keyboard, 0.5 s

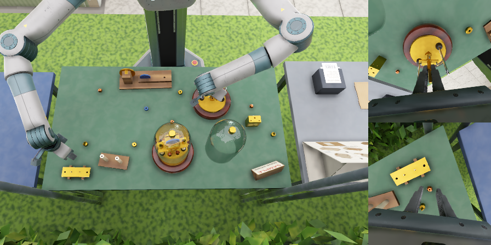R -469 1147 258, 0 100 0, -84 0 55, 40. L 172 1078 537, 26 90 34, -80 0 60, 11. Base. Camera 1189, 3 94 34, 100 -3 0

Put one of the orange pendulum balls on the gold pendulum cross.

R> f5 L> d1 f6 x11
